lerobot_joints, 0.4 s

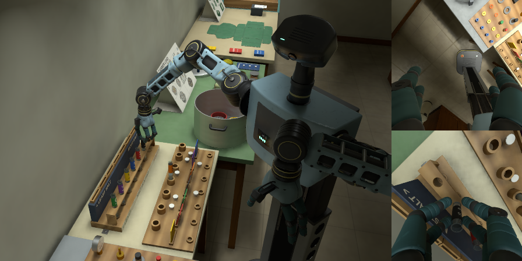R joints 57 104 -104 80 -69 46 50, 217 -657 152, 1 0 -100, -11 99 0, 15, tips 19 -15 131, 19 16 131, -19 16 131, -19 -16 131. L joints 146 59 -114 121 -54 98 -32, 350 215 526, 0 0 -100, 0 -100 0, 112, tips 19 66 131, 19 -66 131, -19 -66 131, -19 66 131. Torso joints 870. Base. Camera 853 563 1189, -49 -64 -59, -81 59 2
{"right_j1.pos": 57.1, "right_j2.pos": 103.7, "right_j3.pos": -104.0, "right_j4.pos": 79.7, "right_j5.pos": -69.0, "right_j6.pos": 46.5, "right_j7.pos": 50.0, "right_grip.pos": 13, "right_thumb_x.pos": 18.7, "right_thumb_y.pos": -15.2, "right_thumb_z.pos": 131.2, "right_index_x.pos": 18.6, "right_index_y.pos": 15.6, "right_index_z.pos": 131.1, "right_middle_x.pos": -18.6, "right_middle_y.pos": 15.8, "right_middle_z.pos": 131.0, "right_ring_x.pos": -18.6, "right_ring_y.pos": -16.0, "right_ring_z.pos": 131.0, "left_j1.pos": 146.1, "left_j2.pos": 59.1, "left_j3.pos": -114.5, "left_j4.pos": 120.6, "left_j5.pos": -54.1, "left_j6.pos": 98.2, "left_j7.pos": -31.9, "left_grip.pos": 100, "left_thumb_x.pos": 18.6, "left_thumb_y.pos": 66.1, "left_thumb_z.pos": 131.0, "left_index_x.pos": 18.6, "left_index_y.pos": -66.1, "left_index_z.pos": 131.0, "left_middle_x.pos": -18.6, "left_middle_y.pos": -66.1, "left_middle_z.pos": 131.0, "left_ring_x.pos": -18.6, "left_ring_y.pos": 66.1, "left_ring_z.pos": 131.0, "t1.pos": 869.9, "forward.pos": 0.0, "left.pos": 0.0, "turn_left.pos": 0.0}

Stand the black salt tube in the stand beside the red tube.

{"right_j1.pos": 56.8, "right_j2.pos": 102.6, "right_j3.pos": -104.9, "right_j4.pos": 78.7, "right_j5.pos": -68.1, "right_j6.pos": 45.2, "right_j7.pos": 49.6, "right_grip.pos": 25, "right_thumb_x.pos": 18.7, "right_thumb_y.pos": -22.2, "right_thumb_z.pos": 131.2, "right_index_x.pos": 18.6, "right_index_y.pos": 22.6, "right_index_z.pos": 131.1, "right_middle_x.pos": -18.6, "right_middle_y.pos": 17.8, "right_middle_z.pos": 128.9, "right_ring_x.pos": -18.6, "right_ring_y.pos": -16.9, "right_ring_z.pos": 128.9, "left_j1.pos": 146.1, "left_j2.pos": 59.1, "left_j3.pos": -114.5, "left_j4.pos": 120.6, "left_j5.pos": -54.1, "left_j6.pos": 98.2, "left_j7.pos": -31.9, "left_grip.pos": 100, "left_thumb_x.pos": 18.6, "left_thumb_y.pos": 66.1, "left_thumb_z.pos": 131.0, "left_index_x.pos": 18.6, "left_index_y.pos": -66.1, "left_index_z.pos": 131.0, "left_middle_x.pos": -18.6, "left_middle_y.pos": -66.1, "left_middle_z.pos": 131.0, "left_ring_x.pos": -18.6, "left_ring_y.pos": 66.1, "left_ring_z.pos": 131.0, "t1.pos": 870.0, "forward.pos": -0.1, "left.pos": -0.1, "turn_left.pos": 0.0}
